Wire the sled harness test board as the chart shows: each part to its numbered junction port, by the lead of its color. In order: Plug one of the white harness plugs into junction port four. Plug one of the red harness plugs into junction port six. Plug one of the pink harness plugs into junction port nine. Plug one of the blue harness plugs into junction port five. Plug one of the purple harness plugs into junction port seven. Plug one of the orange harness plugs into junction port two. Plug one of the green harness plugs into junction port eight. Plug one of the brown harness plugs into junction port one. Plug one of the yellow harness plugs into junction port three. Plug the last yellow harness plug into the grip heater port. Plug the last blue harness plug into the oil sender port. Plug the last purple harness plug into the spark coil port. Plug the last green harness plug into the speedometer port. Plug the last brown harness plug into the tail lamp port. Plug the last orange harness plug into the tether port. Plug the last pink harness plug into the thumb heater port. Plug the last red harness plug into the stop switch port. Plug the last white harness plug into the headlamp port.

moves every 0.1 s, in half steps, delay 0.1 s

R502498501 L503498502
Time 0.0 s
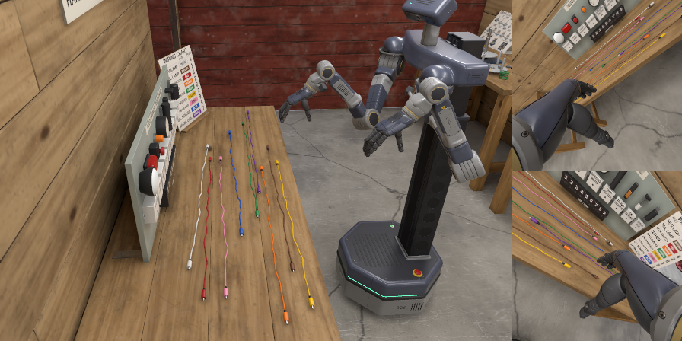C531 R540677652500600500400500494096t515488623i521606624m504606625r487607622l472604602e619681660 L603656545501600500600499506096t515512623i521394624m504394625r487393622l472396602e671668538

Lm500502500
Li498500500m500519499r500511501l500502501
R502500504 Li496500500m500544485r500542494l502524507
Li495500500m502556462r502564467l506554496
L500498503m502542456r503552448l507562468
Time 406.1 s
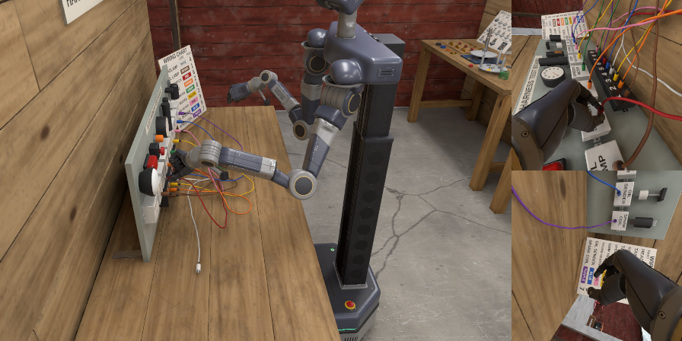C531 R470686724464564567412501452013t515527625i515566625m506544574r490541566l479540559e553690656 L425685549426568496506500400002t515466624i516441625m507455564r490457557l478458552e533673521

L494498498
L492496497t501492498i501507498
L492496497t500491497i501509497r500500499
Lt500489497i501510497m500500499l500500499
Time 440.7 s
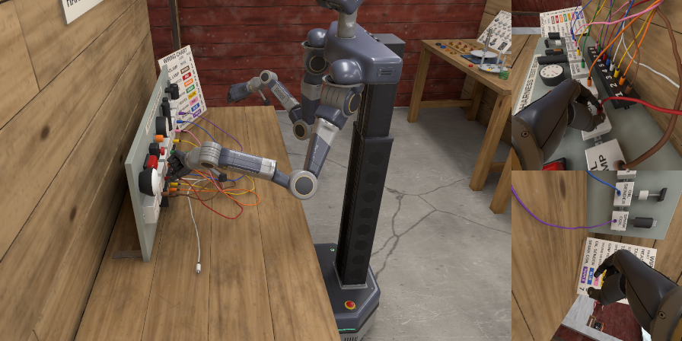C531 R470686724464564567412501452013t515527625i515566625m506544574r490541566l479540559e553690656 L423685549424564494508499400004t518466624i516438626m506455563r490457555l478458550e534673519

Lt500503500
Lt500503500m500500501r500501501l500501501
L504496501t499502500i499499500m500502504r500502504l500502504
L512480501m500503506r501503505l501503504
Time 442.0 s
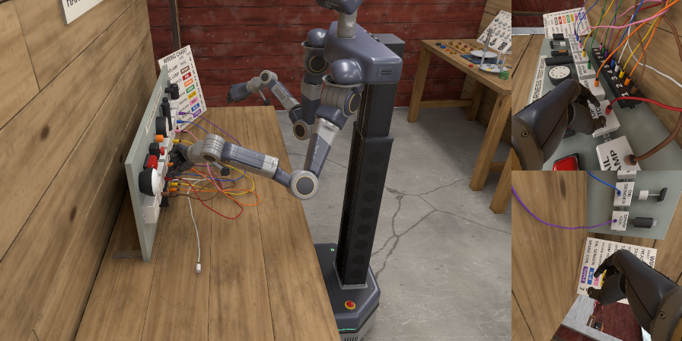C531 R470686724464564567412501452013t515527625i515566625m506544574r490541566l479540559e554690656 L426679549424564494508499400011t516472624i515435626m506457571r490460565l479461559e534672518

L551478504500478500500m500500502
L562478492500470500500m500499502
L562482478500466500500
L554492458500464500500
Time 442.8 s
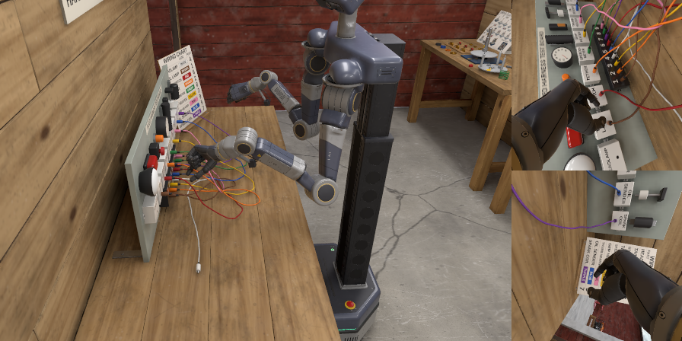C531 R470686724464564567412501452013t515527625i515566625m506544574r490541566l479540559e553690656 L446676533434564461550500414012t515473624i516433625m506456574r490460566l478461560e555685530

L536512425498464499500
L529518425498464499500
L521522425500464500500
L513530426500464500500
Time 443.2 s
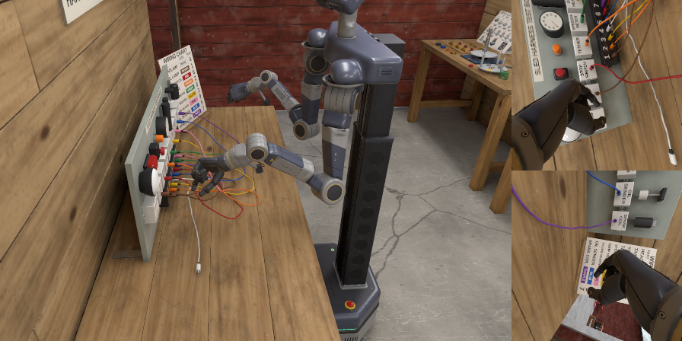C531 R470686724464564567412501452013t515527625i515566625m506544574r490541566l479540559e553690656 L453680515447564445572500431012t515473624i516433625m506456574r490460566l478461560e560687536

L505538427500464500500e507502505
L500542427500464500500
L500542424500464500500
L499542426498466499500
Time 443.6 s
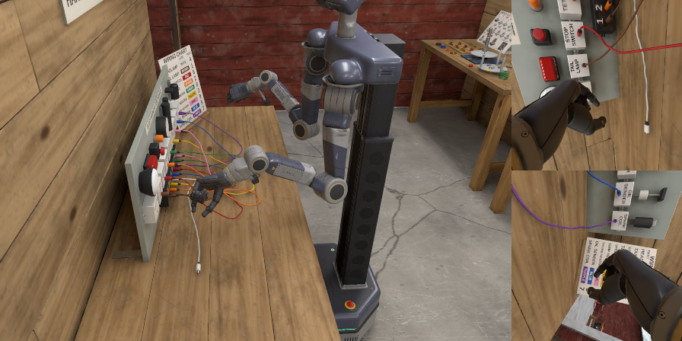C531 R470686724464564567412501452013t515527625i515566625m506544574r490541566l479540559e553690656 L454688498465565433588500453012t515473624i516433625m506456574r490460566l478461560e560688537

L497542427497466500500
L496544436499464502500
L496546446500464500500
L498550464500466500500
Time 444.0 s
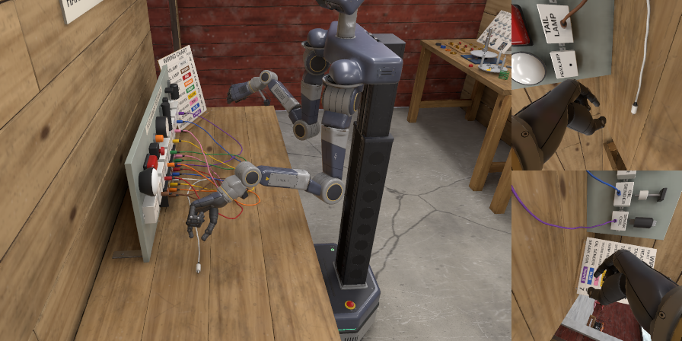C531 R470686724464564567412501452013t515527625i515566625m506544574r490541566l479540559e553690656 L454699482484565425598499479012t515473624i516433625m506456574r490460566l478461560e556687535

L497554483499466502500
L498552496499470502500
L498540499500476500500
L500524500500484500500
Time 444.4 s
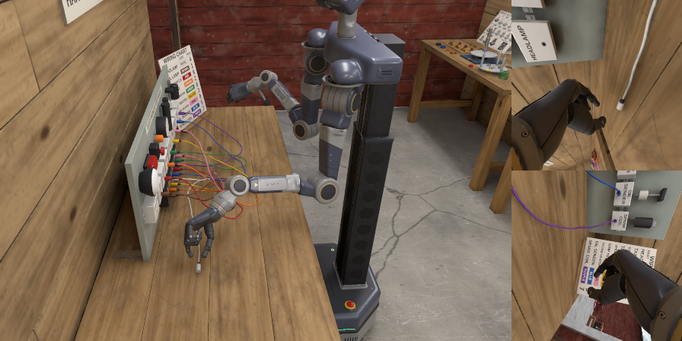C531 R470686724464564567412501452013t515527625i515566625m506544574r490541566l479540559e553690656 L454710478502564424600499503012t515473624i516433625m506456574r490460566l478461560e552686536

L502508501
L502502501
L502500501500500500500
hold
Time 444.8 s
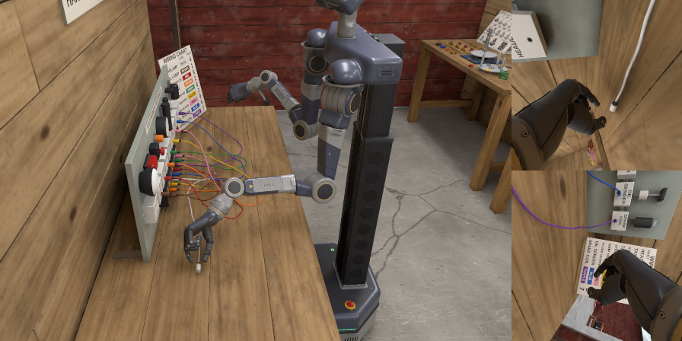C531 R470686724464564567412501452013t515527625i515566625m506544574r490541566l479540559e553690656 L454712478506564424600499508012t515473624i516433625m506456574r490460566l478461560e552686536

hold
L500514503
L502528504500502500500
L504530505
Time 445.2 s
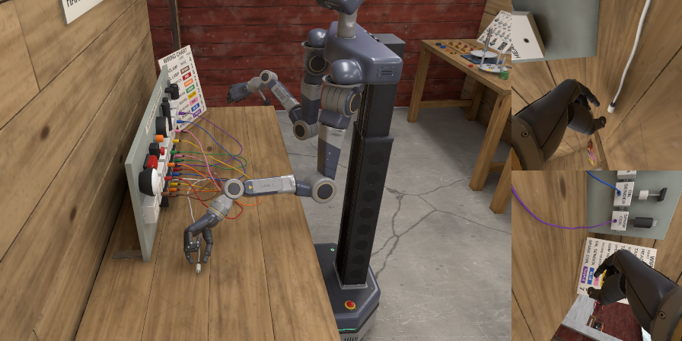C531 R470686724464564567412501452013t515527625i515566625m506544574r490541566l479540559e553690656 L454716479506564424600499507012t515473624i516433625m506456574r490460566l478461560e552686536

L503526502
L502522501
L502514501
L502506501
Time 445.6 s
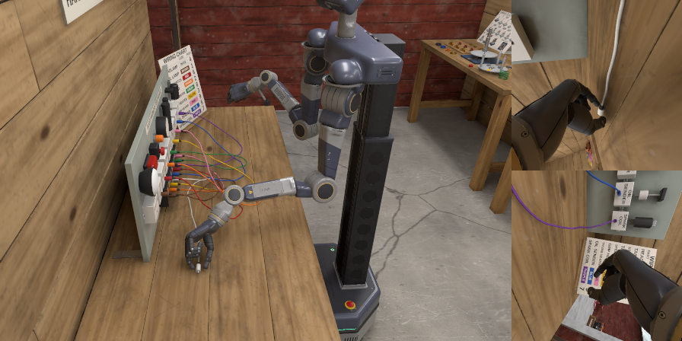C531 R470686724464564567412501452013t515527625i515566625m506544574r490541566l479540559e553690656 L454721479506564424600499507012t515473624i516433625m506456574r490460566l478461560e552687537

hold
Lt500499500
Lt500494499i500505499m500500498r500500499l500500499
Lt501493499m500500497r500500497l501500497
Li501505499m500500497
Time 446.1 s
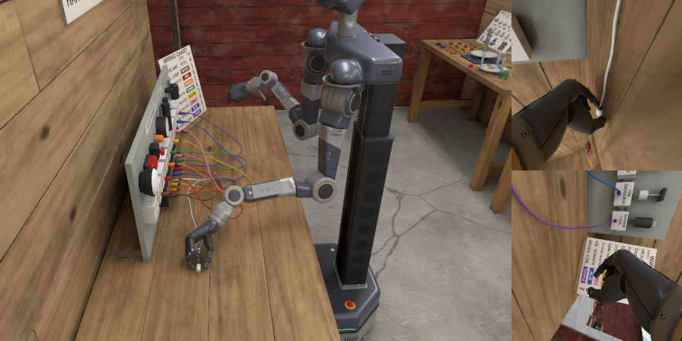C531 R470686724464564567412501452013t515527625i515566625m506544574r490541566l479540559e553690656 L454721479506564424600499507007t515469624i516437624m507456573r490460565l478461558e552687537

Lt501496499i501503499m500500497r500500497
Li500503500m500500497r500500497l500500498
Lt500498500m500500497l500500498
Lt500498500m500500497r500500497l500500498
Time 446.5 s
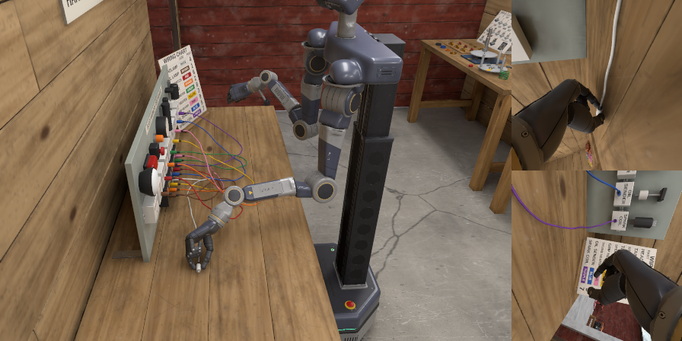C531 R470686724464564567412501452013t515527625i515566625m506544574r490541566l479540559e553690656 L454721479506564424600499507003t516466623i516439624m507456569r490460561l479460555e552687537

L503500500t500497499i500503499m500500497r500499497l501499498
Lt500496499i500504499m500500497l500499498
Li501504499m500500497l500499498
Lm500499498r500499498
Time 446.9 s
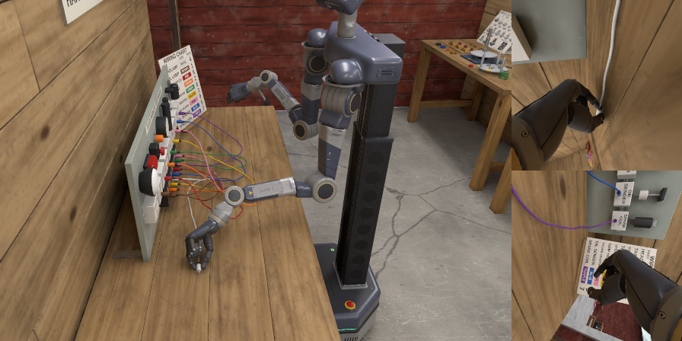C531 R470686724464564567412501452013t515527625i515566625m506544574r490541566l479540559e553690656 L454721479506564424600499507002t515465623i516440624m507456565r490459558l479459553e553687537

L501492498500502500500l500499499
L503482500500506500500t500496499m500499499r500499499l500499499
L503466500500512500500r500498499
L504454501500522500500
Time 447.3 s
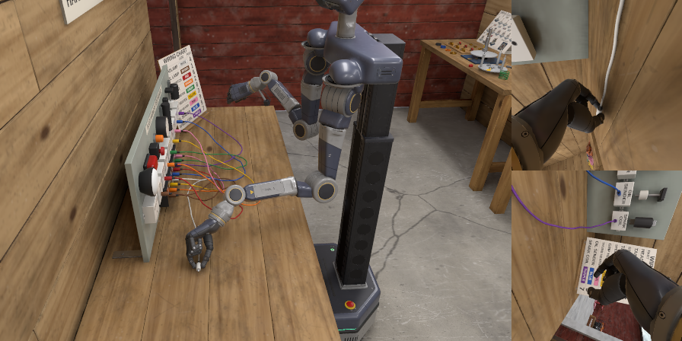C531 R470686724464564567412501452013t515527625i515566625m506544574r490541566l479540559e553690656 L454717479502564424600499502002t515465623i516440624m507455564r490458557l478458552e554687537

L506448499500530500500
L506444499500534500500
L506442499500536500500i500505499e519496479
L507442497500536500500t501494498i501506498e516492470
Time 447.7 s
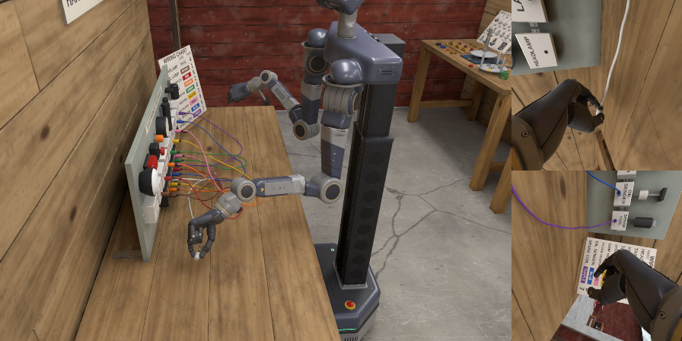C531 R470686724464564567412501452013t515527625i515566625m506544574r490541566l479540559e553690656 L454705479483564425597499477002t515465623i516440624m507455564r490457556l478458552e558687535

L507442497500536500500t501492498i501508498
L506442499500538500500t501491497i501509497m500500499
L504442501500538500500t501489497i501511497l500500499
L502446504500536500500t501488496i502512495
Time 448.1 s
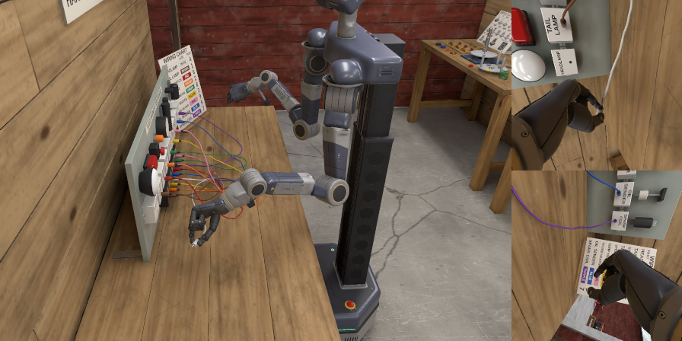C531 R470686724464564567412501452013t515527625i515566625m506544574r490541566l479540559e554690656 L454693479463564433587499451001t515464623i516440624m507455563r490457556l478458551e560685528

L496452512500536500500
L490462525500536500500t501487496i502513495
L486468534501538498500i502513496
L484470540501538498500t501490497i502510497r499500499
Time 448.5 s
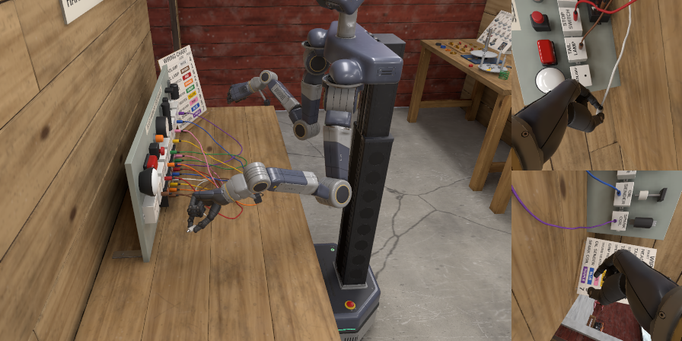C531 R470686724464564567412501452013t515527625i515566625m506544574r490541566l479540559e554690656 L451684485446564446570499429001t515464623i516440624m507455563r490457556l478458551e559680519

L483470542502536501500t501488496i502512496
L481472541502536501500t500493498i501508498
L481472541500536500500t500495498i501506498
L481476538500536500500t500497499i501505499
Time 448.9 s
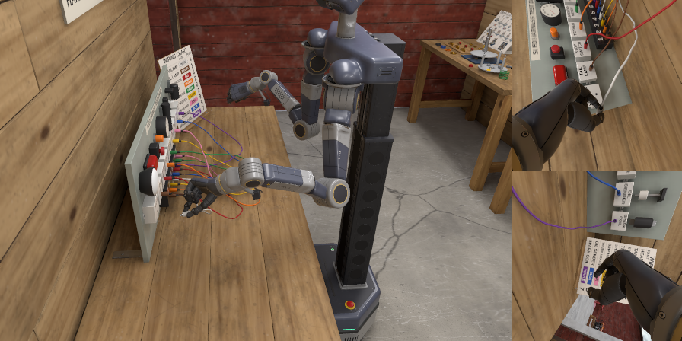C531 R470686724464564567412501452013t515527625i515566625m506544574r490541566l479540559e554690656 L447678494433564463548499412001t515464623i516440625m507455563r490457556l478458551e555675512

L478482531500536500500t500496499m500500501r500500501l501500501
L472492522500536500500
L470502515500536500500
L468508511500534500500
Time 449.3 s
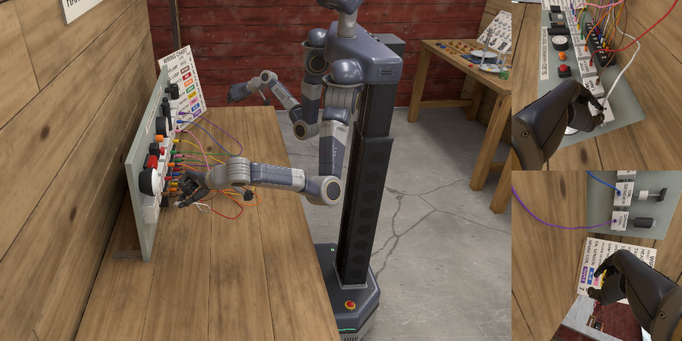C531 R470686724464564567412501452013t515527625i515566625m506544574r490541566l479540559e554690656 L440676500425564483522499402002t515465624i516440625m507455563r490457557l478458551e548669506

L467510509502526501500
L470508508502516501500
L480506508500508500500
L491502506
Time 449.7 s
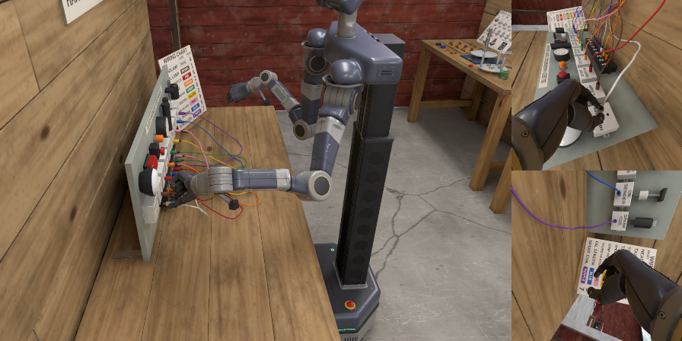C531 R469686724464564567412501452013t515527625i515566625m506544574r490541566l479540559e554690656 L433678502424564494508500400002t515465624i516440625m507455563r490457557l478458551e540664504

L498500503
L499500502500500500500
hold
L502498501
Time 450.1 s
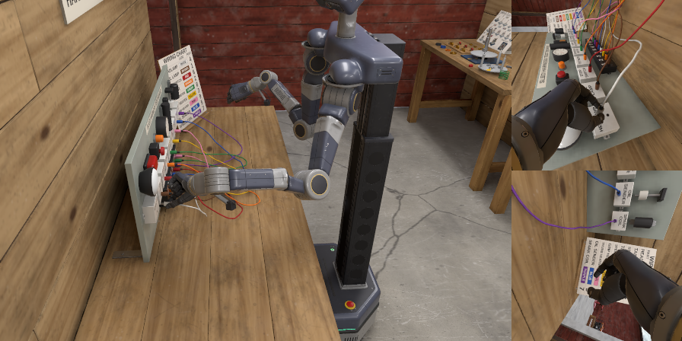C531 R470686724464564567412501452013t515527625i515566625m506544574r490541566l479540559e554690656 L432679503424564494507500400002t515465624i516440625m507455563r490457557l478458551e539663504

hold
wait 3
L500512500500502493500e491486491
L496524499502502484500
L493524500500502486500
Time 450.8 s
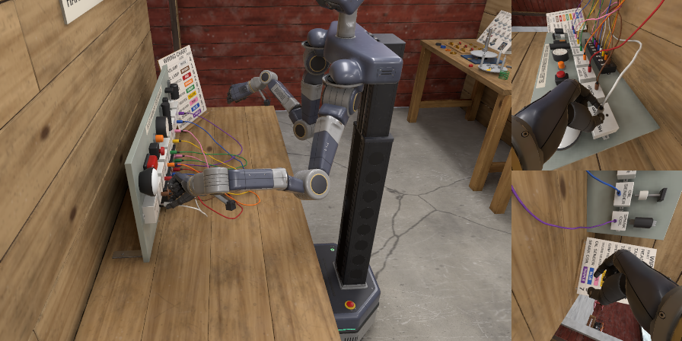C531 R470686724464564567412501452013t515527625i515566625m506544574r490541566l479540559e554690656 L432681502426567495507500400002t515465624i516440625m507455563r490457557l478458551e537661503

L494520501500500490500
L499510502
L502504501500500497500
L502500501
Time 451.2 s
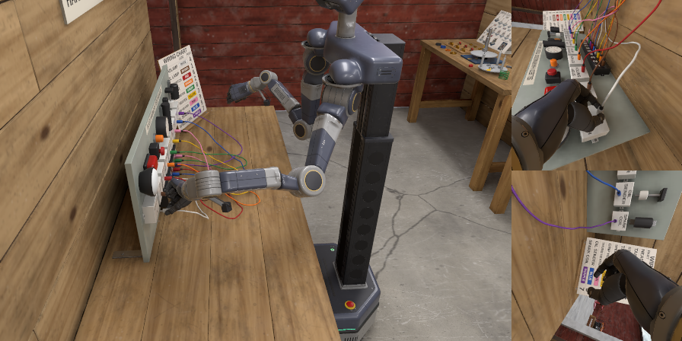C531 R469686724464564567412501452013t515527625i515566625m506544574r490541566l479540559e554690656 L431685502431572495506499400002t515465624i516440625m507455563r490457557l478458551e535659503

hold
hold
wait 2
L500498503
hold
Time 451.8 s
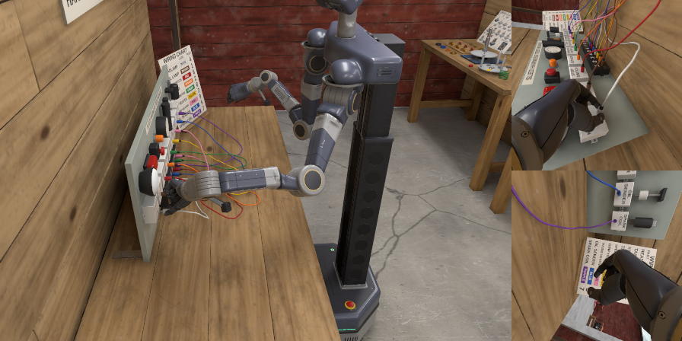C531 R470686724464564567412501452013t515527625i515566625m506544574r490541566l479540559e554690656 L431685502431572495506499400002t515465624i516440625m507455563r490457557l478458551e535659503

hold
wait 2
Lt501495499i500506498
L500496500
L497496500
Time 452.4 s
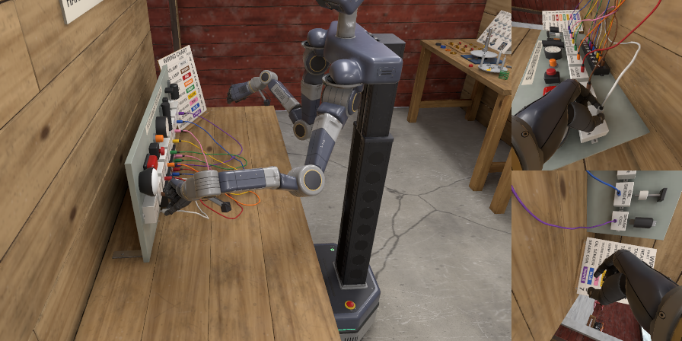C531 R470686724464564567412501452013t515527625i515566625m506544574r490541566l479540559e554690656 L431685502431573495506499400002t515465624i516440625m507455563r490457557l478458551e534659503

L496498502
L497498500
L497498500
L497498500
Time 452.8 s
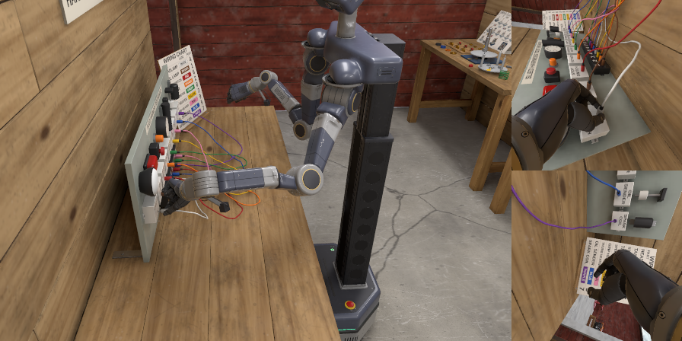C531 R470686724464564567412501452013t515527625i515566625m506544574r490541566l479540559e554690656 L429685502431572495506499400002t515465624i516440625m507455563r490457557l478458551e533658503

L497498500
L496496499
L494496498
L493496500t501493498i501506498
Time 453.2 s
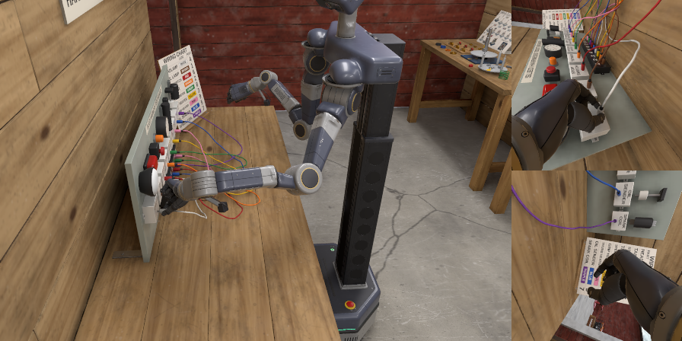C531 R470686724464564567412501452013t515527625i515566625m506544574r490541566l479540559e554690656 L428685502431573495506499400002t516465624i516441624m507455563r490457557l478458551e532657503

L493498500t500491498i501508498
L494498498t500490497i502509497
Lt500488496i502511496r500500499
Lt499487496i502513496m500500499
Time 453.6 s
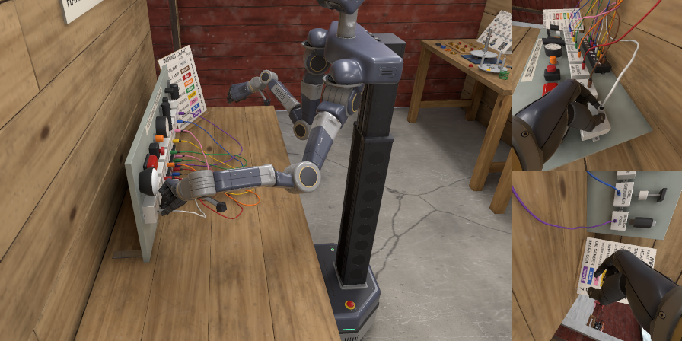C531 R470686724463564567412501452013t515527625i515566625m506544574r490541566l479540559e554690656 L428684502432573496506500400001t517465624i516441624m507455563r490457557l478458551e531657503

Lt500486495i502514495l500500499
Lt499486495
hold
L496500502
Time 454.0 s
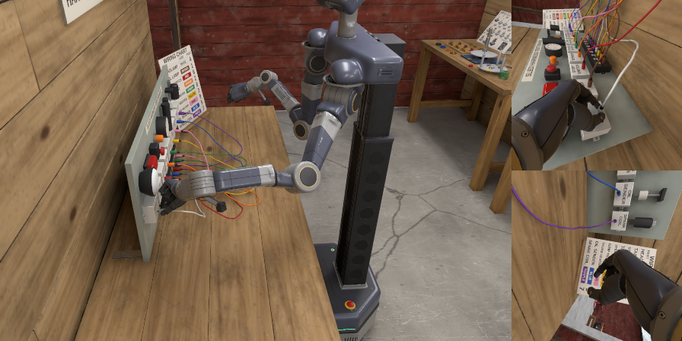C531 R470686724464564567412501452013t515527625i515566625m506544574r490541566l479540559e554690656 L427684502431573496506500400001t517464624i516441624m507455562r490457556l478458551e531657503

L497502505
L495502504
L493500500
hold
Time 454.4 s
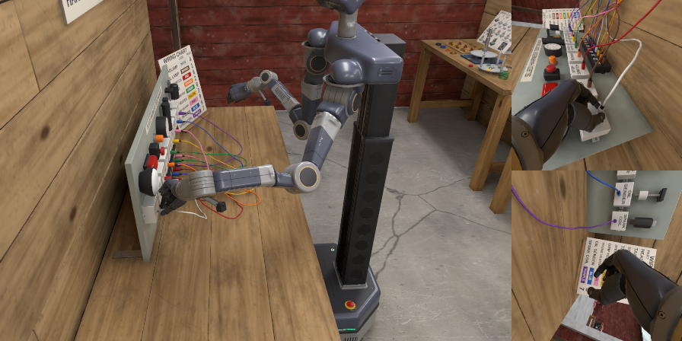C531 R470686724464564567412501452013t515527625i515566625m506544574r490541566l479540559e554690656 L427685502432573495506499400001t517464624i517441624m507455562r490457556l478458551e531657503

hold
hold
L499498502
L503498502t498490496i501511496
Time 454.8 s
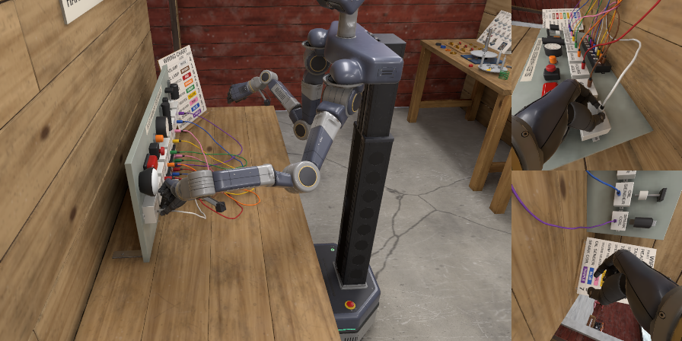C531 R470686724464564567412501452013t515527625i515566625m506544574r490541566l479540559e554690656 L427685502432573495506499400001t517464624i517441624m507455562r490457556l478458551e531657503

Lt499496499i500504499
L502498501t500501500i500499500
Lt501501500i501498500
hold
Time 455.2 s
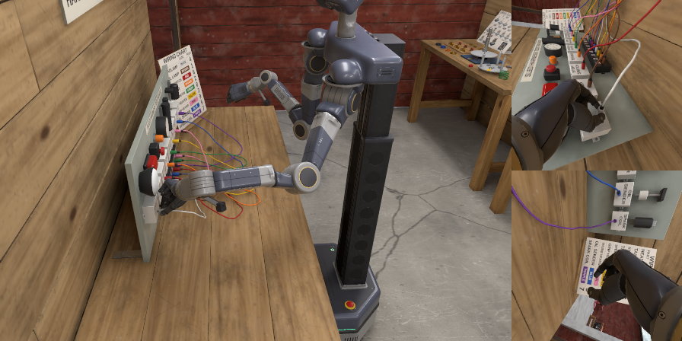C531 R470686724464564567412501452013t515527625i515566625m506544574r490541566l479540559e554690656 L427685502431573495506499400003t517466624i516440625m507455562r490457556l478458551e531657503

Li500499500
hold
hold
hold
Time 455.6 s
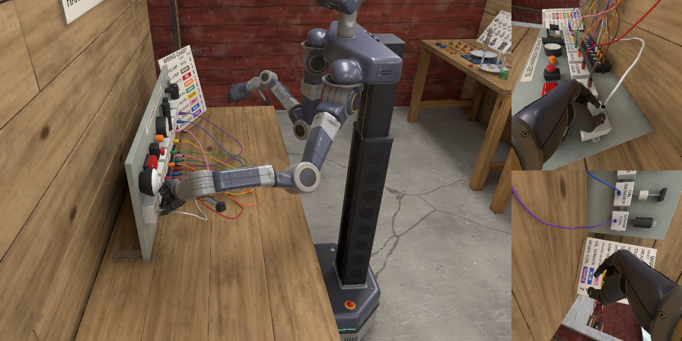C531 R470686724464564567412501452013t515527625i515566625m506544574r490541566l479540559e554690656 L427685502431572495506499400004t517466624i516438625m507455562r490457556l478458551e531657503

Lt499502500m500501504r500501502l500501501
L504498501t499503500m500501506l501503503
Lm500500503
Lm500500502r500500502l501501502
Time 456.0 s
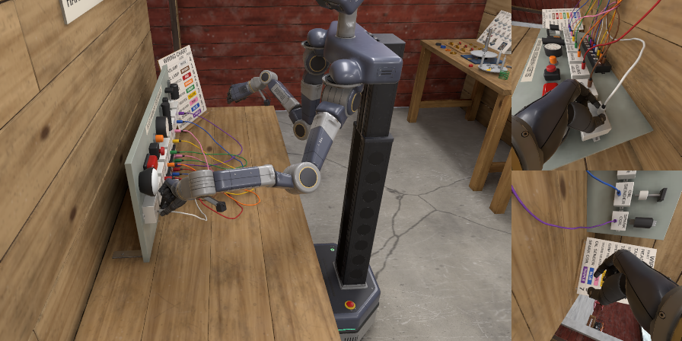C531 R470686724464564567412501452013t515527625i515566625m506544574r490541566l479540559e554690656 L427684502431572495506499400006t516469624i516438625m507456567r490458558l478461553e531657503

Lm500500502r500500502
Lm500500502l500499501
L503500502500500503500r500500502
L508508503501500513500r500501501l500500501
L512512504499498522500t499500500i499500500m500500501r500500502l500500502
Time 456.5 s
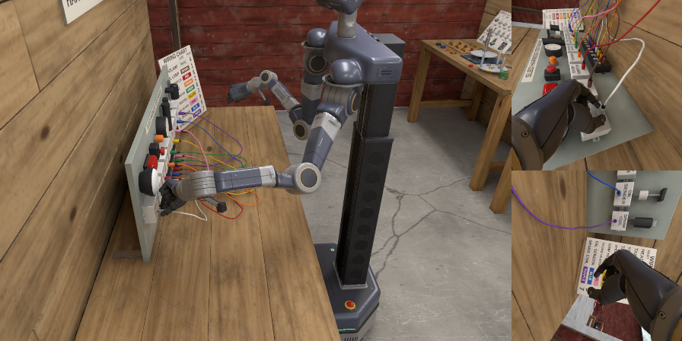C531 R470686724464564567412501452013t515527625i515566625m506544574r490541566l479540559e554690656 L428685502428570495506500400006t516469624i516438625m507456569r490458561l478460554e533659504

L509508504500498517500i499499500m499500502r500500502
Lm499501503r500501503
Lt500501501i500499501m500501503r500501503l501500502
Lt499498501i500502501m500500504r500501504l501501504
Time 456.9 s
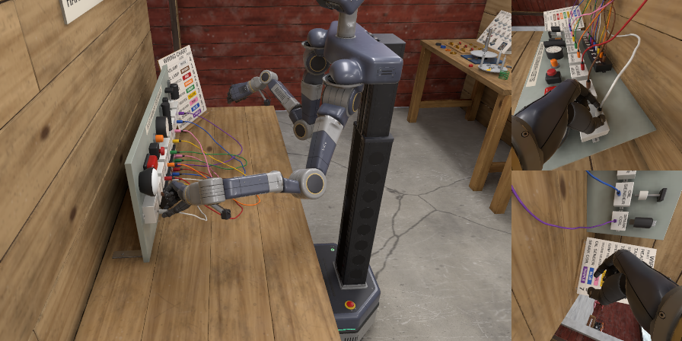C531 R470686724464564567412501452013t515527625i515566625m506544574r490541566l479540559e554690656 L429686502423564495507501400007t516469624i516437625m506457571r490459564l478460556e536663506

L502498501t499496500i500503500
Lt499494500i500506500
Lt500494500i500506500
Lt500499500i500501500
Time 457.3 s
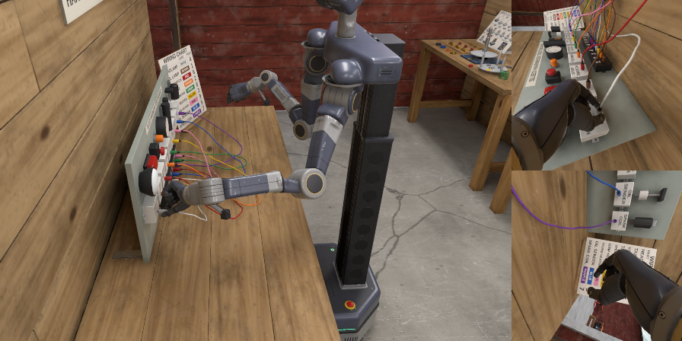C531 R470686724464564567412501452013t515527625i515566625m506544574r490541566l479540559e554690656 L429686502423564495507501400002t515466625i515440626m506456574r490460566l479461560e536663506

Lt502487495i503513495m500500498r500500498l500499498
Lt503474488i505525487m500500497r500500497l501500497
Lt504466483i506532482
Lm500500497r500500497l501499497
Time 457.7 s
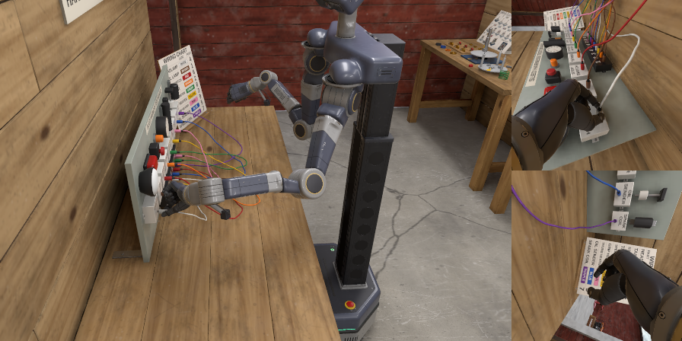C531 R469686724464564567412501452013t515527625i515566625m506544574r490541566l479540559e554690656 L428686502424564495507501400000t515464624i516442625m506456572r490460564l479461557e536663506

L502496501t505467484i506531483m500500497r500500497l501500497
L499494502m500500497
L496492499m500500497r500500497l500500498
L491494496
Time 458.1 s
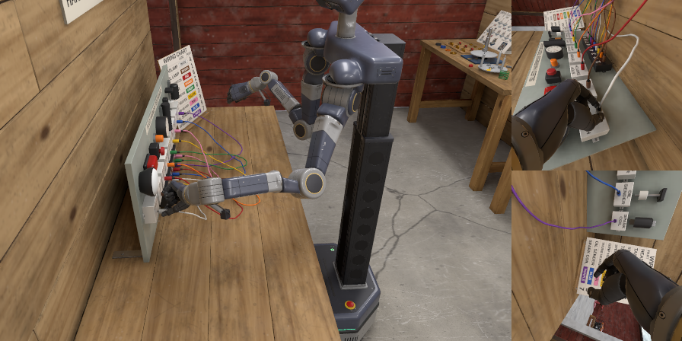C531 R470686724464564567412501452013t515527625i515566625m506544574r490541566l479540559e554690656 L428686502424565495507501400000t515464624i516442625m506456568r490460561l479461554e536663506

L486494495m500500497r500499497l500499498
L483494493
L480494491m500500497r500499497l500499498
L478494489
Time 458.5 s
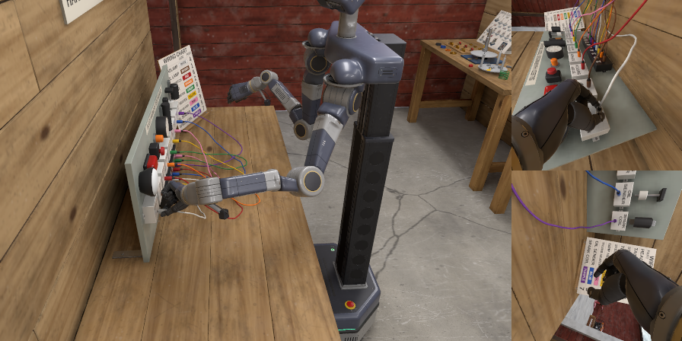C531 R470686724463564567412501452013t515527625i515566625m506544574r490541566l479540559e554690656 L427686502424565496506501400000t516463624i516442625m507456565r490459558l479460552e533661505

L480494491
L483494490m500499498r499499499l500499499
hold
hold
